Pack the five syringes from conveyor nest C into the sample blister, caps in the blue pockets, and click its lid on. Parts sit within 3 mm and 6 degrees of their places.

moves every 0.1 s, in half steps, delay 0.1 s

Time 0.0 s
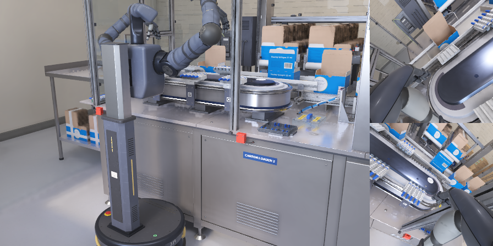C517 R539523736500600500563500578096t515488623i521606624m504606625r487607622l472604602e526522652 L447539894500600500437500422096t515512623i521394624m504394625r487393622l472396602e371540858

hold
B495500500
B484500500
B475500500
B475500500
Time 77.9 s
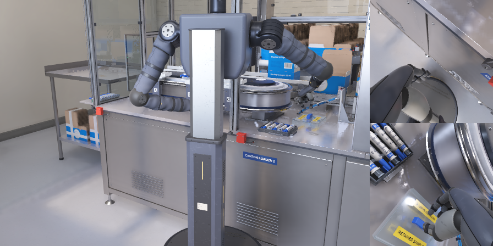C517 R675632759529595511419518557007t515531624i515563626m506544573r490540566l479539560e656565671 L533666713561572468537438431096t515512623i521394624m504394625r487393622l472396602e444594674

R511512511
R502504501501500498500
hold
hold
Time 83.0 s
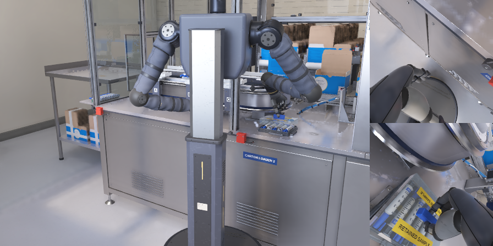C517 R626635730516593467556519581005t515533624i516561625m507545563r490542556l478541551e640588653 L533666713561572468537438431096t515512623i521394624m504394625r487393622l472396602e444594674

hold
Rt501507498
R500500500504500499500t501508498
R499502498512502495500
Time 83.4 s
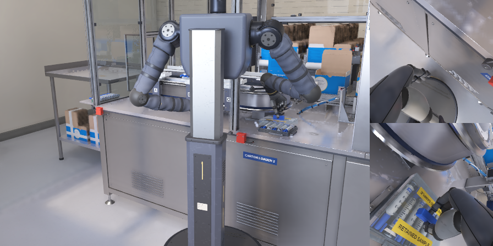C517 R626636730516593467556519580006t515532624i516561625m507545563r490542556l478541551e639589653 L533666713561572468537438431096t515512623i521394624m504394625r487393622l472396602e444594674

R499506496512502495500
R501506498
R500508500
R499510502
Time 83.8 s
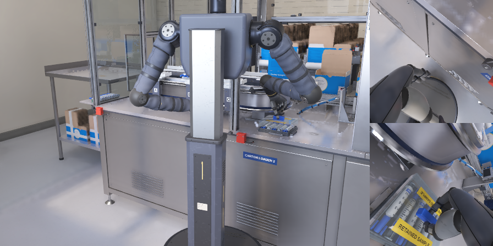C517 R626637730518594472558512581006t515532624i516561625m507545563r490542556l478541551e639589650 L533666713561572468537438430096t515512623i521394624m504394625r487393622l472396602e444594674

R500512500
R500510500
R500510500
R500510500
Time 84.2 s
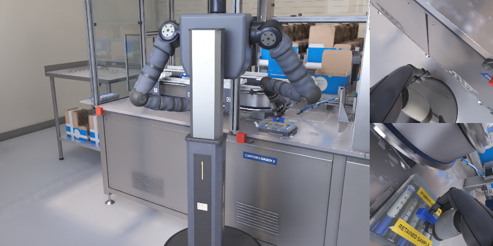C517 R626639730518594472558513581006t515532624i516561625m507545563r490542556l478541551e638590650 L533666713561572468537438431096t515512623i521394624m504394625r487393622l472396602e444594674

R500512500
R500510500
R500510500
R500514500t502509497i501491497
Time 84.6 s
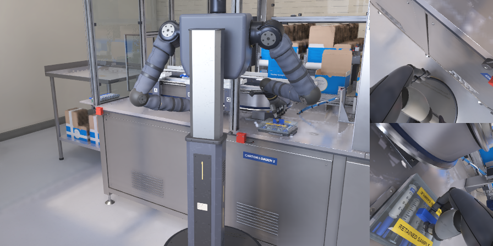C517 R626641730518594472558512581006t515532624i516561625m507545563r490542556l478541551e638590650 L533666713561572468537438430096t515512623i521394624m504394625r487393622l472396602e444594674

R501516498t502511497i501489497
R499520498t503514496i502489497
R499524498t503516495i502488496
R499524498t502517495i502486495
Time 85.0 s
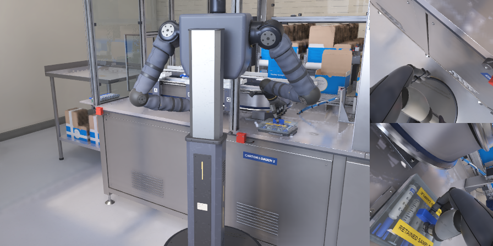C517 R626642730519594473558511581006t515531624i516559625m507545563r490542556l478541551e637590650 L533666713561572468537438430096t515512623i521394624m504394625r487393622l472396602e444594674

R499524496t502518494i503485495r500501500
hold
hold
R497518495t502513497i502490497
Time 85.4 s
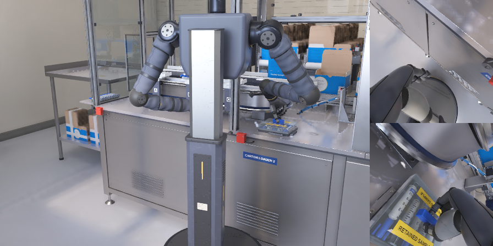C517 R626642730519595474558511581006t514530624i516558625m507545563r490543556l478541551e637590650 L533666713561572468536438430096t515512623i521394624m504394625r487393622l472396602e444594674

R497510495t500504499i500497499
R499506496t500499500i500501500
R499500496t500497500i500502500
R499498498t500497500i500504500
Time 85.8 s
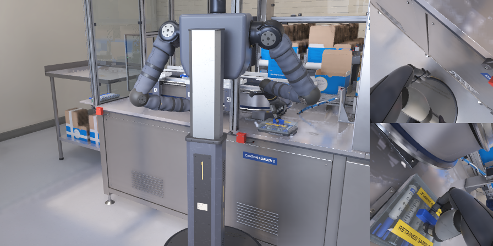C517 R626642730519594473558512581007t514530624i516559625m507545563r490543556l478541551e637590650 L533666713561572468537438431096t515512623i521394624m504394625r487393622l472396602e444594674

R499492498t500497500i500503500
R501480498i500503500
R505466497500498500500i500501500
R514450493502496501500i499501500m500500502r500499501l500499501e527480493
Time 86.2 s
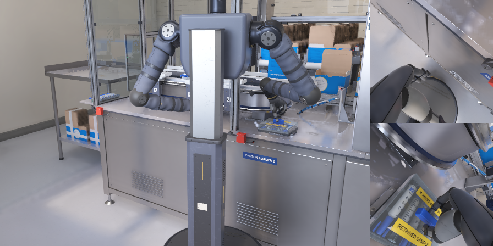C517 R626640730518594472558513581013t514527624i516563625m507545563r490543556l478541551e638590650 L533666713561572468537438431096t515512623i521394624m504394625r487393622l472396602e444594674

R525438486505496503500i499502500m500501504r500499502l500499504e541468480
R542436476509492506500m500499505r500497504l500499503
R556440468510486509500i500502500m500498508r500498507l501499506
R563448465510482511500
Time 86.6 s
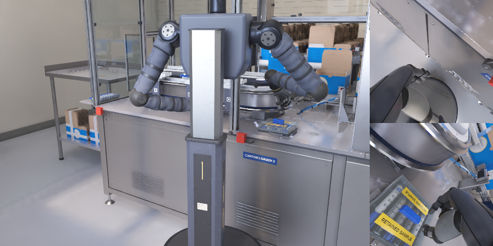C517 R631628727517596477554510584014t514526624i515566625m507546566r490542558l478540554e646583645 L533666713561572468537438431096t515512623i521394624m504394625r487393622l472396602e444594674

R561458465511484513500r500500504l501499504
R551468472510486511500m500500502r500500502l500500502
R538478481508488508500m499500502r500500502
R519490491l500500501
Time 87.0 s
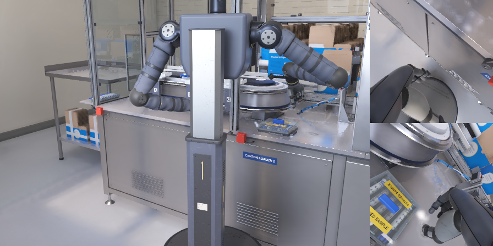C517 R644618720512598486542508590014t514526624i515567625m507543572r490540564l479539559e658566629 L533666713561572468537438430096t515512623i521394624m504394625r487393622l472396602e444594674

hold
R502500501
hold
hold
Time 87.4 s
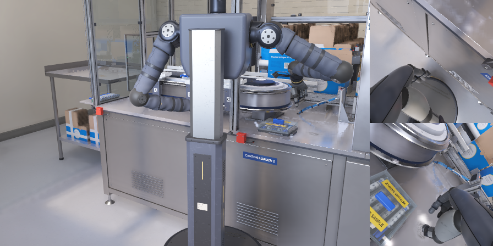C517 R646617719510599488540507592014t514526624i515567625m506543574r490540566l479539560e660561626 L533666713561572468537438431096t515512623i521394624m504394625r487393622l472396602e444594674

hold
hold
hold
hold
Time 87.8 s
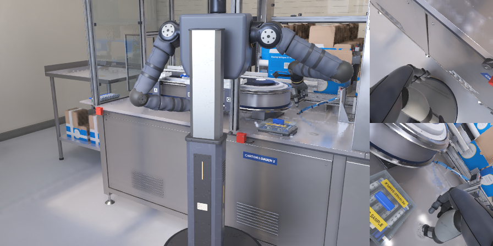C517 R647617719510599488540507591014t514526624i515567625m506543574r490540566l479539560e660561626 L533666713561572468537438430096t515512623i521394624m504394625r487393622l472396602e444594674

hold
hold
hold
hold
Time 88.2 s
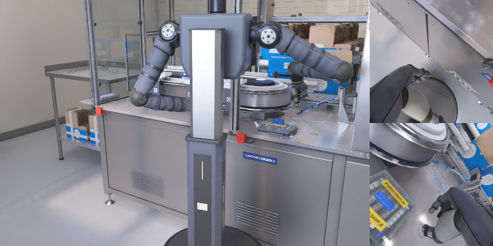C517 R647617719510599488540507591014t514526624i515567625m506543574r490540566l479539560e660561626 L533666713561572468537438431096t515512623i521394624m504394625r487393622l472396602e444594674

done
